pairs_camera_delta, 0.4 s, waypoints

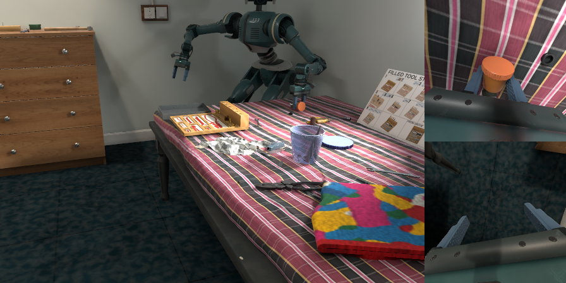R -225 -430 2595, -25 96 12, -67 -26 70, 110. L 484 -195 2148, 0 94 33, -89 15 -42, 43. Base. Camera 575, 0 -94 -34

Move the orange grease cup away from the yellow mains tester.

R: position x=+0 y=+0 z=+0 | L: position x=+0 y=+0 z=+0 rotation rx=+0.2 ry=+0.0 rz=+0.0 grip=+12 | base forward=+0 left=+0 turn_left=+0.0
